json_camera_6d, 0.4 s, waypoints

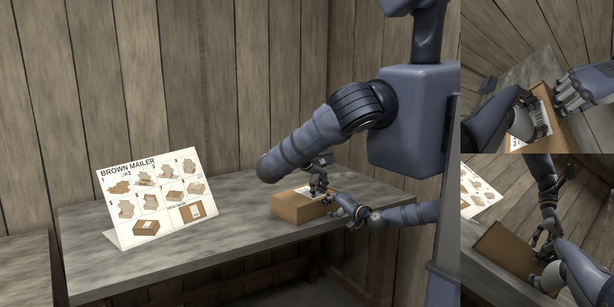R 379 214 1546, -42 38 83, -36 -90 23, 22, tips 15 29 124, 21 65 125, 4 65 125, -12 66 122, -28 68 109. L 349 155 1582, 5 95 31, -77 23 -59, 38, tips 16 -21 124, 21 -73 125, 4 -74 125, -13 -74 122, -27 -75 109. Base. Camera 1522, -4 -95 -30
{"right": {"position": [0.379, 0.214, 1.546], "rotation": [-0.833, 0.202, -0.515, -0.361, -0.904, 0.228], "gripper": 0.022, "thumb": [0.015, 0.029, 0.124], "index": [0.021, 0.065, 0.125], "middle": [0.004, 0.065, 0.125], "ring": [-0.012, 0.066, 0.122], "little": [-0.028, 0.068, 0.109]}, "left": {"position": [0.349, 0.155, 1.582], "rotation": [0.635, 0.211, -0.743, -0.771, 0.233, -0.593], "gripper": 0.038, "thumb": [0.016, -0.021, 0.124], "index": [0.021, -0.073, 0.125], "middle": [0.004, -0.074, 0.125], "ring": [-0.013, -0.074, 0.122], "little": [-0.027, -0.075, 0.109]}, "base": [0.000, 0.000, 0.000]}

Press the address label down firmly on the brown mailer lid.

{"right": {"position": [0.379, 0.214, 1.547], "rotation": [-0.833, 0.202, -0.515, -0.361, -0.904, 0.229], "gripper": 0.022, "thumb": [0.015, 0.029, 0.124], "index": [0.021, 0.065, 0.125], "middle": [0.004, 0.066, 0.125], "ring": [-0.013, 0.066, 0.122], "little": [-0.028, 0.068, 0.109]}, "left": {"position": [0.349, 0.144, 1.576], "rotation": [0.642, 0.202, -0.740, -0.765, 0.238, -0.599], "gripper": 0.040, "thumb": [0.020, -0.017, 0.125], "index": [0.021, -0.073, 0.125], "middle": [0.004, -0.073, 0.125], "ring": [-0.013, -0.073, 0.122], "little": [-0.027, -0.075, 0.109]}, "base": [0.000, 0.000, 0.001]}
